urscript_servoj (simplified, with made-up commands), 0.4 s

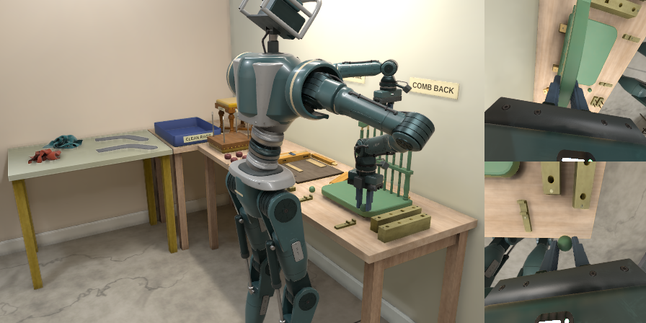R joints 52 69 -100 134 -134 70 60, 234 -256 133, -1 -2 -100, 24 -97 2, 26. L joints 87 2 -82 53 83 -94 -40, 567 -1 347, 0 0 -100, -100 1 0, 19. Torso joints 499. Base. Camera -763 -1311 765, 43 85 -31, 89 -46 -3
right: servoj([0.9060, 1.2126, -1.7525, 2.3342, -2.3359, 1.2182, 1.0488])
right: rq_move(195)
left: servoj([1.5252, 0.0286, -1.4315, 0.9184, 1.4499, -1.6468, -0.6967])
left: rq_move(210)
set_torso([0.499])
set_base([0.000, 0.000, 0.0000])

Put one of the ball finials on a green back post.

right: servoj([0.9063, 1.2122, -1.7522, 2.3336, -2.3349, 1.2182, 1.0482])
right: rq_move(252)
left: servoj([1.5084, 0.0273, -1.4364, 0.9159, 1.4398, -1.6319, -0.6981])
left: rq_move(255)
